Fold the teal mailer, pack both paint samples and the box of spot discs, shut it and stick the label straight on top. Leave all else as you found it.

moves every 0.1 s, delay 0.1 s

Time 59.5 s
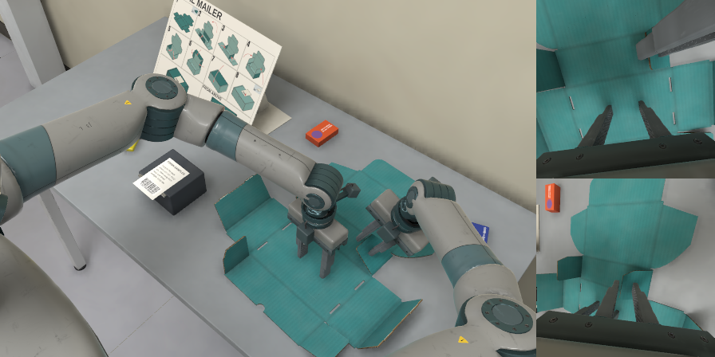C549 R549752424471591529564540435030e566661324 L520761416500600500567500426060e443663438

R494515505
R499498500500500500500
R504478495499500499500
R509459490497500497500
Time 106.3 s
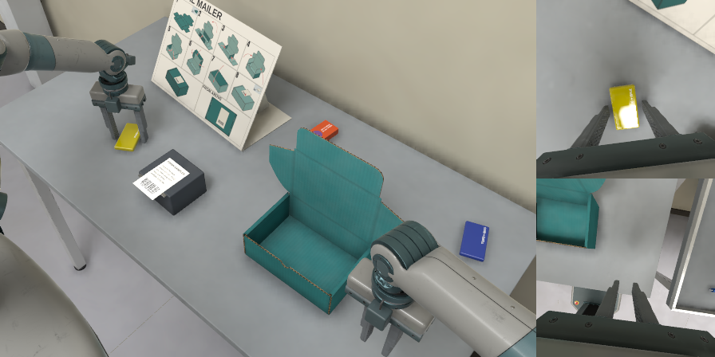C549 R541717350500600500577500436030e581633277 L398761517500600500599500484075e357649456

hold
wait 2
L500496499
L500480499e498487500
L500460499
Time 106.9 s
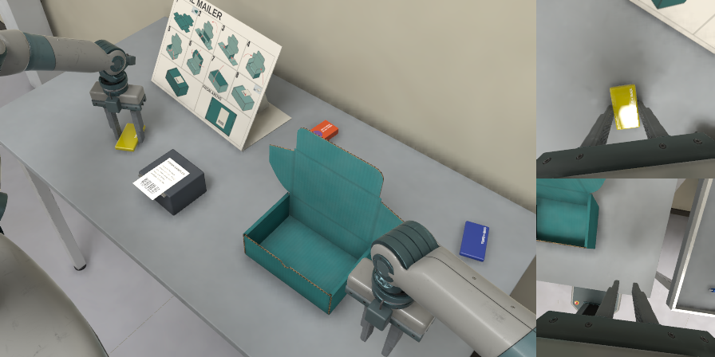C549 R541717350500600500577500436030e581633277 L398761517500600500599499484054e357649456

L500442499
L499437498
L499452498
hold
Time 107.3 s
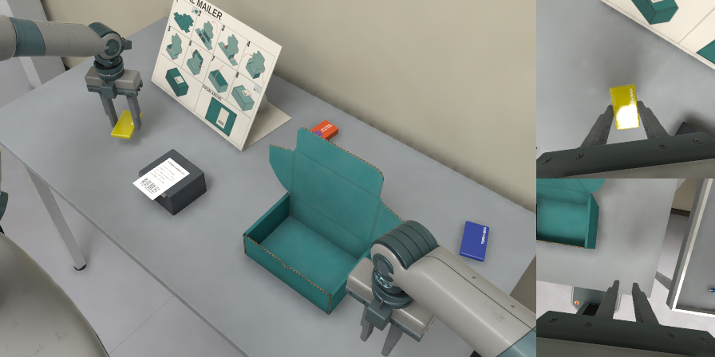C549 R541717350500600500577499436030e581633277 L398746517501600500599499484054e352641455

L500490499
hold
hold
hold
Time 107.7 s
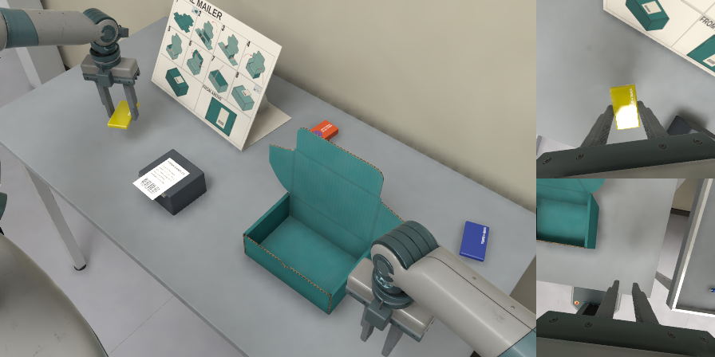C549 R541717350500600500577500436030e581633277 L398740517500600500599500484054e350638455

hold
hold
L499498498
hold
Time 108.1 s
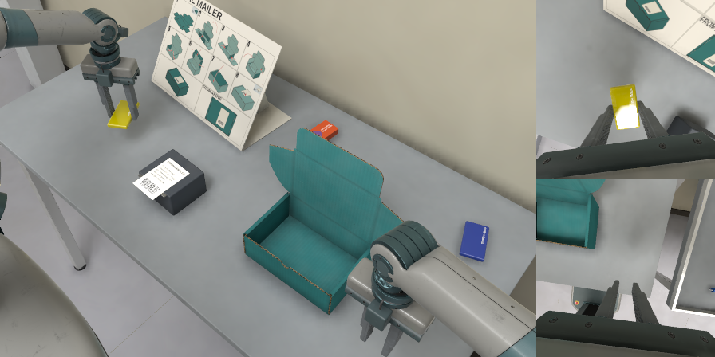C549 R541717350500600500577500436030e581633277 L398740517500600500599500484054e350638455

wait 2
Re500501501 L516496484500502500500e506495502
L534495469500505500500e508491502
L551493454500507500500e513490504
L559492447500508500500e518490505
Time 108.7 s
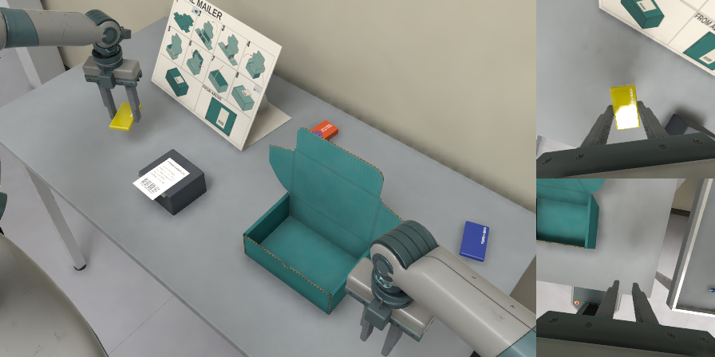C549 R541717350500600500577499436030e581633277 L402740514501600500598499482054e350637455

L562492444500509500500e523492506
L563493443500509500500e530491507
L563493442499509500500e534492507
L564492442499509500500e539492507
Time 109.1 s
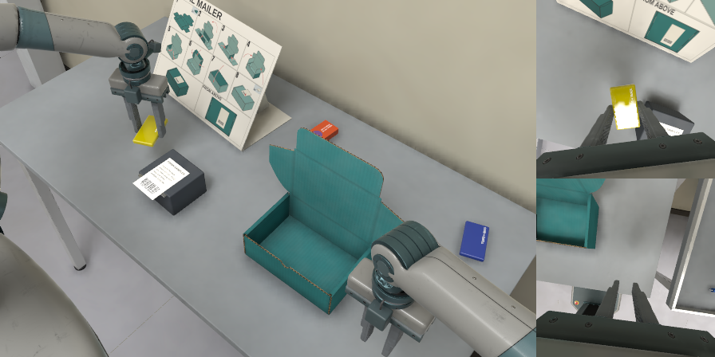C549 R541717350500600500577500436030e581633277 L422738497500600500596500473054e356633456

L564492442499509500500e545494507
L564493442500509499500e550495506
L563493442500509499500e552493504
L563493442500509499500e556493502
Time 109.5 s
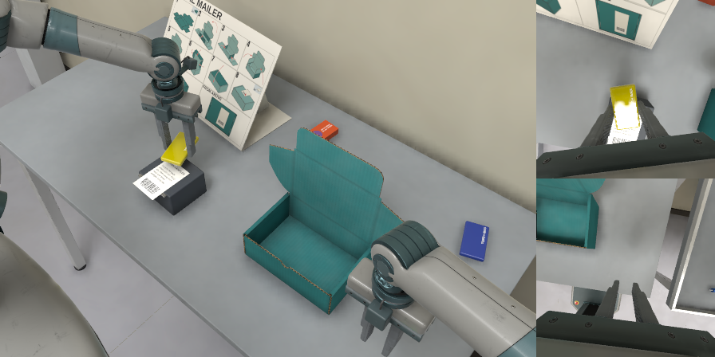C549 R541717350500600500577499436030e581633277 L443736479499600500593501463054e369630459

L563492443499509500500
L563493443499509500500
L563493443499509500500e566499494
L563493443500509499500e566500491
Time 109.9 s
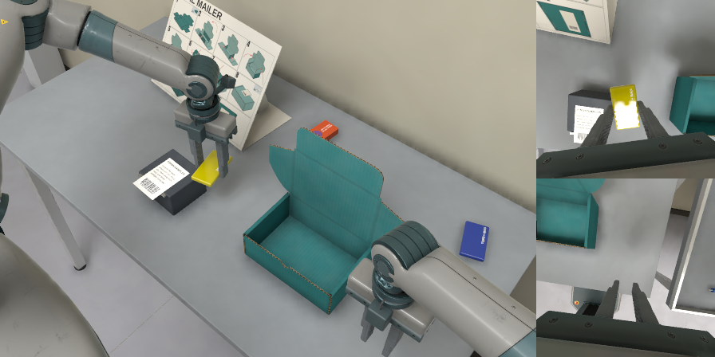C549 R541717350500600500577500436030e581633277 L464734461500600500589500454054e388628459

L563493443500509499500e567497487
L563493443500509499500
L563493443500509499500
L561495444500509500500e567505476
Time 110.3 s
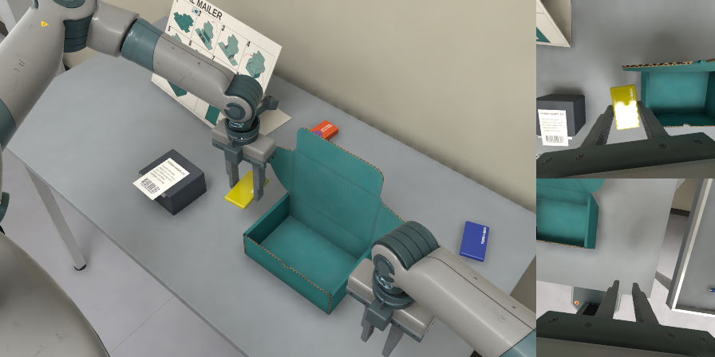C549 R542717350500600500577500436030e581633277 L485732443500600500584500445054e409627456

L552507452500508500500e560512476
L541522462500506499500e550518478
L524541477
L511553489
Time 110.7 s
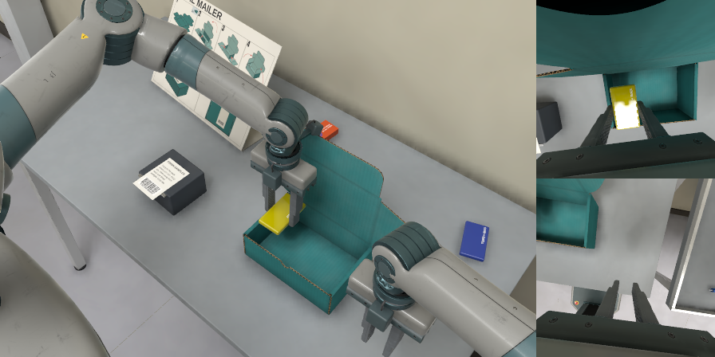C549 R542717350500600500577500436030e581633277 L504734427499600500578501438054e430630449

L502556496
L499552499
L499542500e507531494
L499532500e507523494
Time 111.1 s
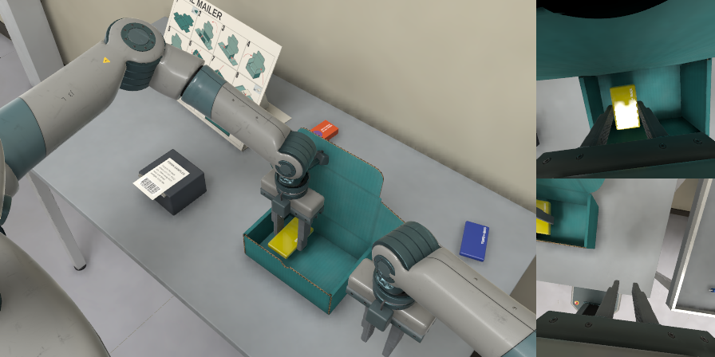C549 R542717350500600500577500436030e581633277 L507751425500600500578500437054e435642446

L499519500
L499509499500500500511
L498502500
L498500500500500500500
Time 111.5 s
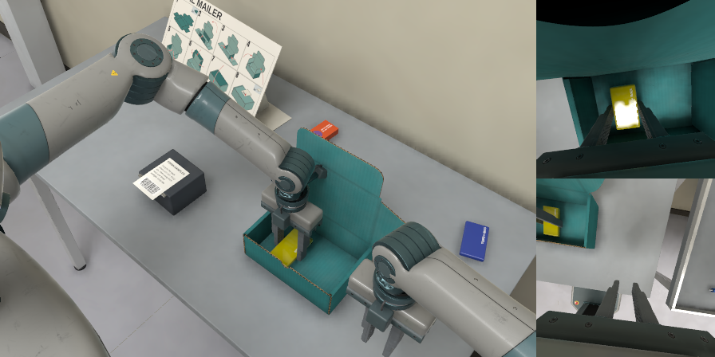C549 R542717350500600500577500436030e581633277 L507759425500600500578500437064e437647445

hold
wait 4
L497499501
hold
hold
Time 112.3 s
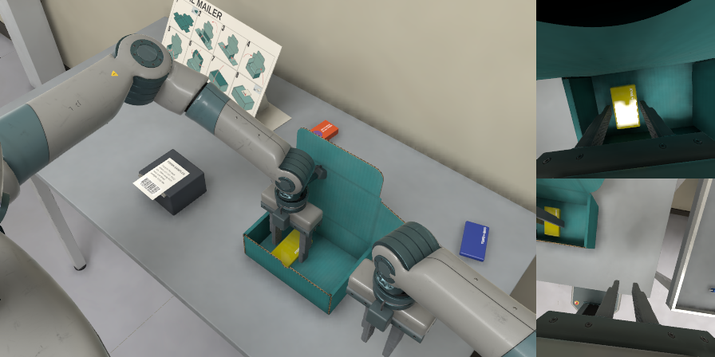C549 R542717350500600500577500436030e581633277 L507760425500600500578500437065e437648445

hold
hold
L499479499
L499457500
Re500501501 L499434500e492458507
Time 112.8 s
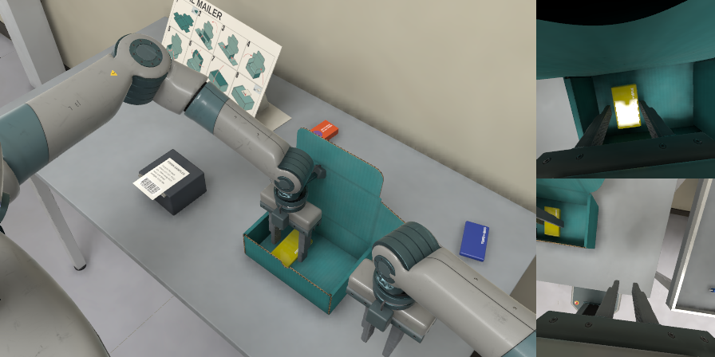C549 R542717350500600500577500436030e581633277 L506759425500600500578500437065e436647445

L496426503e489453507
L486433516501501499500e475456512
L474446533502502498500e461464517
L463463550502502497500e449476521
